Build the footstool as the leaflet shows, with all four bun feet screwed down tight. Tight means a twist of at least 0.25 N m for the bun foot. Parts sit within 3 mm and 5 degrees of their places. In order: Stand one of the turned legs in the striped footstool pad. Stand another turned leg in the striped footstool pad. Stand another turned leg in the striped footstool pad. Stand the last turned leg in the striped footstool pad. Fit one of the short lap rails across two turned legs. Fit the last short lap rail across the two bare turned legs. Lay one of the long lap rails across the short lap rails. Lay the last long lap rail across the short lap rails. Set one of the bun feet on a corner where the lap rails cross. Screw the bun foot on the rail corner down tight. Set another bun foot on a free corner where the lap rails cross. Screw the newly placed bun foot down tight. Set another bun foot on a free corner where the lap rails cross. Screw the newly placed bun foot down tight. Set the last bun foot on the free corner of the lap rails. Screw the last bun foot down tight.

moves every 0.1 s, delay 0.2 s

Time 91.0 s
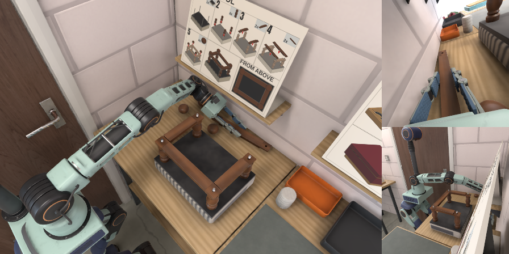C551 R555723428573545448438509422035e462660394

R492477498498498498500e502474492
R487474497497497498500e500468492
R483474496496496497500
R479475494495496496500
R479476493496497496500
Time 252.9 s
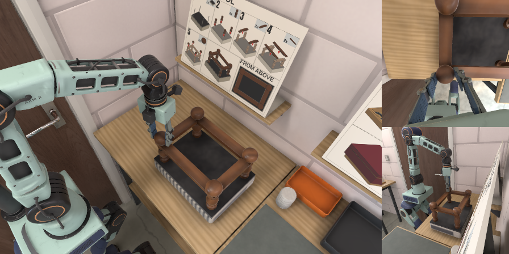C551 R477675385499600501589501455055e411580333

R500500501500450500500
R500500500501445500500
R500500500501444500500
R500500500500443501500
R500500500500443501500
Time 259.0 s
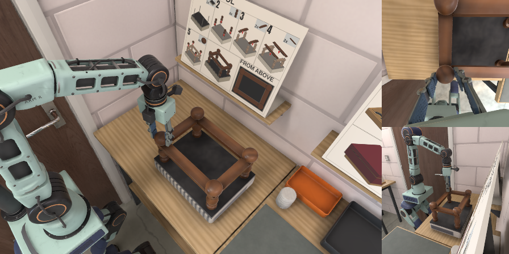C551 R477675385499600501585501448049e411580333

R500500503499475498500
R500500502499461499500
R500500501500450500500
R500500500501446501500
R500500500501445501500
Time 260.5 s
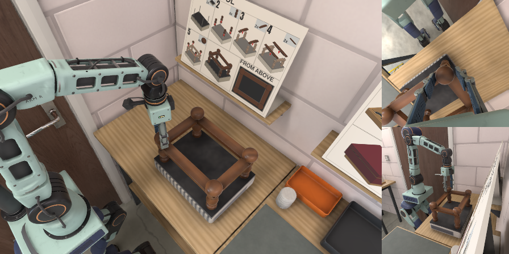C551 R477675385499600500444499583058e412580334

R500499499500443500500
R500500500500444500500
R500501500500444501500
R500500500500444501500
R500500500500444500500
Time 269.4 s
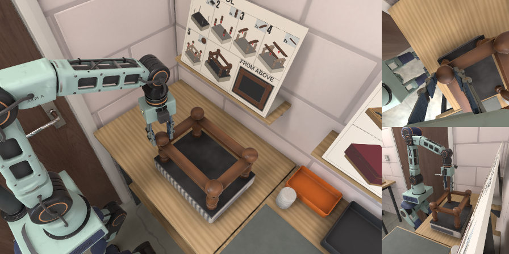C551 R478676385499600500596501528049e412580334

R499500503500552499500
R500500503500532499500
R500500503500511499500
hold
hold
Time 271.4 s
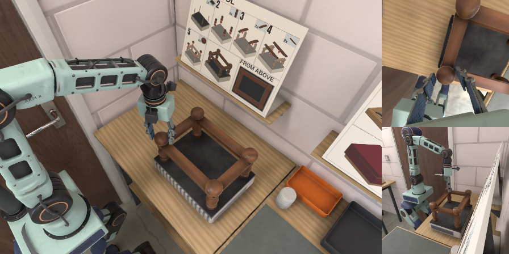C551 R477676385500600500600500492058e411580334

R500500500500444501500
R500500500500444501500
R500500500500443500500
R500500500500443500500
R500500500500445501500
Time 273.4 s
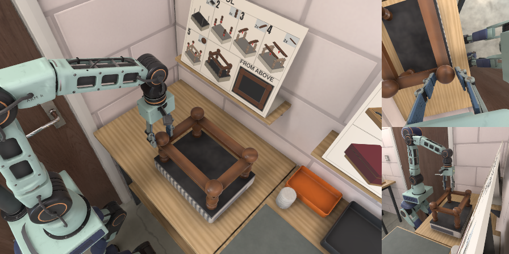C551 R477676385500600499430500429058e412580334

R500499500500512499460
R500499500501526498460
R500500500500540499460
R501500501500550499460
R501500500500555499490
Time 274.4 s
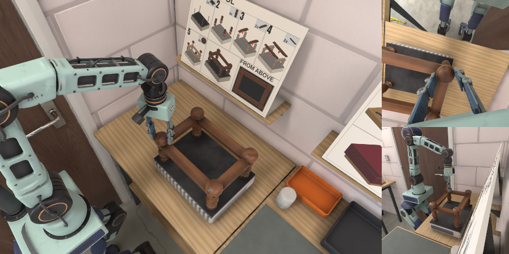C551 R478676385500600499414500551049e412580334

R499500501499556499500
R499500501499557499500
R499500501499556499500
R499500501499556499500
R499500501499556500500
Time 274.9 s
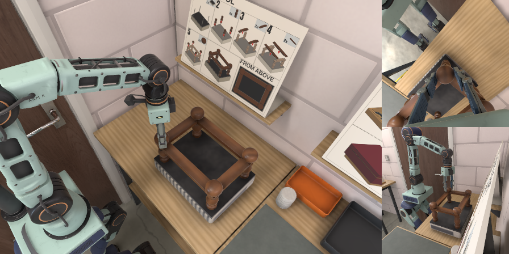C551 R478676385499600500502500600049e412580334

R499500502499553500500
R499500502499541500500
R499500502499530501500
R500500502500524501500
R501500501500523500500
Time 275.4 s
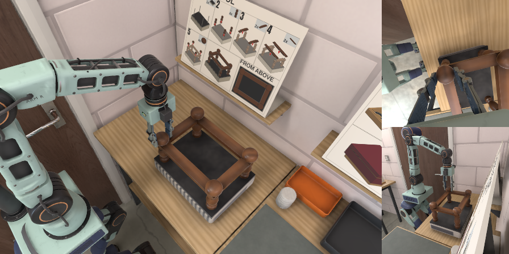C551 R477676385499600500580501560050e412580334

R501500500500518499500
R500500500500512499500
R500500500500508500500
R500500500500507500500
R500500500500508500500
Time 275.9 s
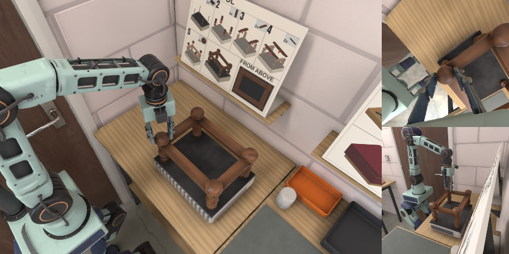C551 R477676385499600501594501533049e412580334

R500500500500510500500
R501500500500515500500
R500500500500519500500
R500500500500514500500
hold
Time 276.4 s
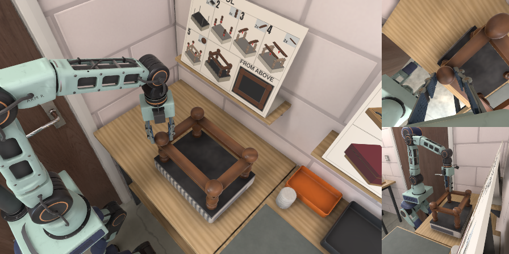C551 R478676385499600501599501515049e412580334

hold
R500500500500502500524
hold
hold
hold
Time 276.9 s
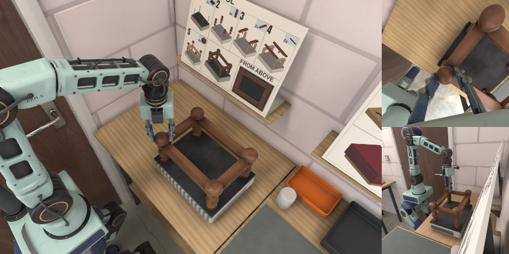C551 R478676385499600501600501507053e412580334

hold
hold
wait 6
R500496499
R500489499
R499478499
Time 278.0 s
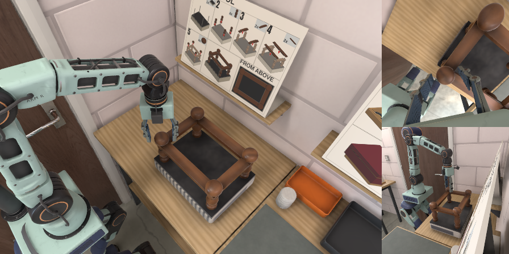C551 R477676385499600501600501506074e411580334

R496468497
R489463492
R481463485e483499474
R475467480
R471470477
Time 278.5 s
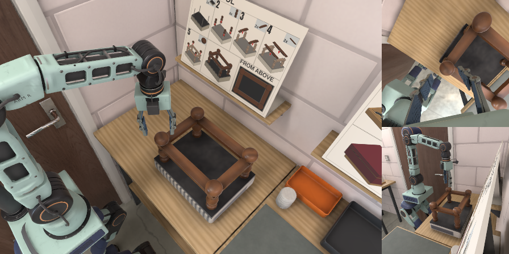C551 R474660383499600501600500506074e405579328

R476478479
R484487487
R491493493
R496497497
hold
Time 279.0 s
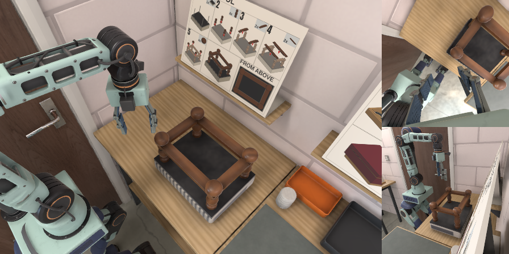C551 R462648373499600502600501506074e397580314

hold
hold
hold
hold
hold
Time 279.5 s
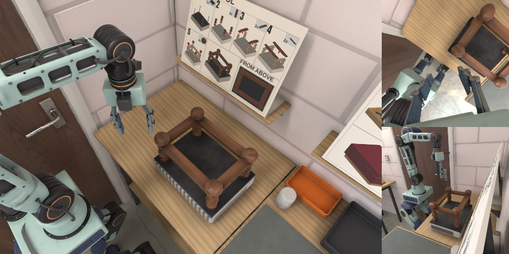C551 R462648373499600501600501506074e397580314

hold
hold
hold
hold
hold
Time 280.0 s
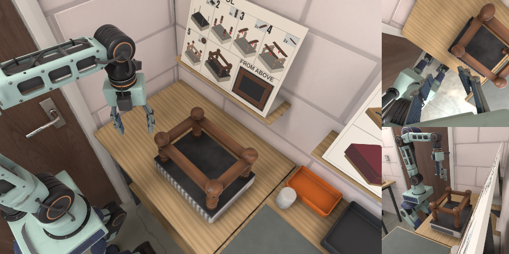C551 R462648373499600501600501506074e397580314

done
